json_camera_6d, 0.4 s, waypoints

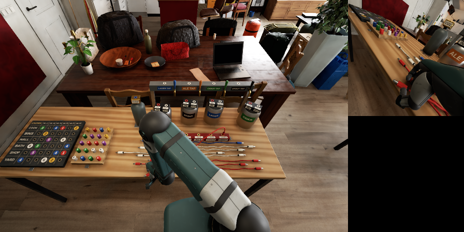R -147 347 924, -25 69 68, -43 -71 56, 14, tips 18 26 106, 17 68 107, 6 44 74. Base. Camera 949, 0 -65 -76
{"arm": {"position": [-0.147, 0.347, 0.924], "rotation": [-0.869, 0.148, -0.473, -0.426, -0.711, 0.559], "gripper": 0.014, "thumb": [0.018, 0.026, 0.106], "index": [0.017, 0.068, 0.107], "middle": [0.006, 0.044, 0.074]}, "base": [0.000, 0.000, 0.000]}

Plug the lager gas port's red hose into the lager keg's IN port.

{"arm": {"position": [-0.149, 0.360, 0.947], "rotation": [-0.869, 0.148, -0.472, -0.425, -0.712, 0.559], "gripper": 0.002, "thumb": [0.018, 0.037, 0.103], "index": [0.019, 0.057, 0.104], "middle": [0.006, 0.044, 0.071]}, "base": [0.000, 0.000, 0.000]}
